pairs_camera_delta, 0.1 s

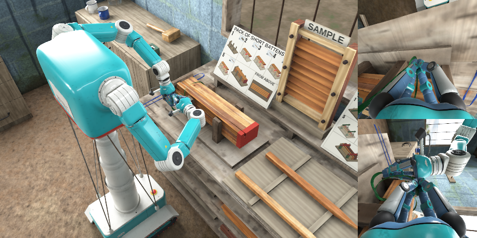R -17 -114 1658, -50 -52 69, 55 -81 -21, 0, tips 0 -4 125, 7 0 127, 0 5 127, -7 0 125. L -41 -85 1762, 24 81 54, -91 -1 42, 0, tips 0 6 125, 5 0 127, 0 -6 128, -4 0 127. Base. Camera 2093, -6 -70 -71

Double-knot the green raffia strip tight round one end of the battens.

R: position x=+0 y=+0 z=+0 thumb thumb_x=+0 thumb_y=+18 thumb_z=-11 index index_x=-27 index_y=+0 index_z=-18 middle middle_x=+0 middle_y=-28 middle_z=-17 ring ring_x=+24 ring_y=+0 ring_z=-17 | L: position x=+0 y=+0 z=+0 thumb thumb_x=+0 thumb_y=-10 thumb_z=-7 index index_x=-18 index_y=+0 index_z=-11 middle middle_x=+0 middle_y=+20 middle_z=-12 ring ring_x=+18 ring_y=+0 ring_z=-11 | base forward=+0 left=+0 turn_left=+0.0
